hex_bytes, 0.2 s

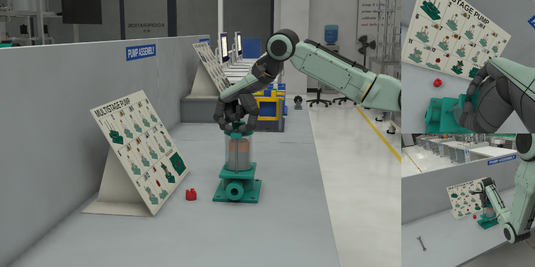R 91 267 1322, 1 100 0, -81 0 59, 7, tips 20 38 129, 25 73 131, 8 54 75, -14 52 68. Base. Camera 448, 0 20 98, 100 1 0

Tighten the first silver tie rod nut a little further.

8008008007FE7FC7C7F1D8008008008008008008007F980F800800800800800800
